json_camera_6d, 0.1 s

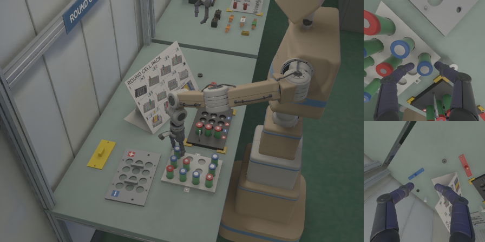R 93 -550 2018, -23 64 73, 46 74 -49, 44, tips 0 -30 146, 0 30 147. L -21 131 1715, 0 71 71, -50 -61 61, 43, tips 0 30 146, 0 -30 147. Base. Camera 1369, 0 -71 -71
{"right": {"position": [0.093, -0.550, 2.018], "rotation": [0.856, -0.224, 0.466, 0.462, 0.737, -0.493], "gripper": 0.044, "thumb": [0.000, -0.030, 0.146], "index": [0.000, 0.030, 0.147]}, "left": {"position": [-0.021, 0.131, 1.715], "rotation": [-0.867, 0.350, -0.354, -0.498, -0.613, 0.613], "gripper": 0.043, "thumb": [0.000, 0.030, 0.146], "index": [0.000, -0.030, 0.147]}, "base": [0.000, 0.000, 0.000]}

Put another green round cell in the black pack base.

{"right": {"position": [0.093, -0.550, 2.018], "rotation": [0.856, -0.224, 0.467, 0.462, 0.737, -0.494], "gripper": 0.044, "thumb": [0.000, -0.031, 0.146], "index": [0.000, 0.030, 0.147]}, "left": {"position": [-0.021, 0.131, 1.715], "rotation": [-0.867, 0.350, -0.355, -0.499, -0.614, 0.612], "gripper": 0.034, "thumb": [0.000, 0.025, 0.146], "index": [0.000, -0.025, 0.147]}, "base": [0.000, 0.000, 0.000]}
